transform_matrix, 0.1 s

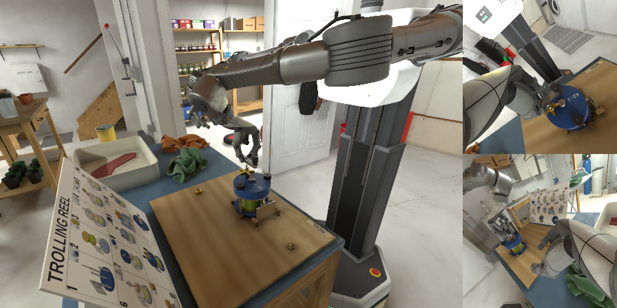R 537 -301 213, -41 71 -57, 87 50 0, 21, tips 14 25 134, 17 77 135, 7 47 80, -11 44 71. L 543 12 188, -1 0 -100, 100 4 -1, 13, tips 16 -37 134, 25 -66 135, 7 -65 135, -11 -47 60. Base. Camera 852 558 498, -39 -82 -43, -89 45 -4
right matrix: -0.284 0.866 -0.411 0.537 0.496 0.500 0.710 -0.301 0.820 -0.002 -0.572 0.213; gripper: 0.021; thumb: 0.014 0.025 0.134; index: 0.017 0.077 0.135; middle: 0.007 0.047 0.080; ring: -0.011 0.044 0.071
left matrix: -0.038 0.999 -0.005 0.543 0.999 0.038 0.001 0.012 0.002 -0.005 -1.000 0.188; gripper: 0.013; thumb: 0.016 -0.037 0.134; index: 0.025 -0.066 0.135; middle: 0.007 -0.065 0.135; ring: -0.011 -0.047 0.060
base: 0.000 0.000 0.000

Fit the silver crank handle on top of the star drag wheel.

right matrix: -0.284 0.866 -0.411 0.537 0.496 0.500 0.710 -0.301 0.821 -0.002 -0.572 0.213; thumb: 0.014 0.024 0.134; index: 0.016 0.077 0.135
left matrix: -0.039 0.999 -0.002 0.543 0.999 0.039 0.000 0.012 0.000 -0.002 -1.000 0.185; gripper: 0.000; thumb: 0.015 -0.051 0.129; index: 0.024 -0.058 0.132; middle: 0.006 -0.059 0.132
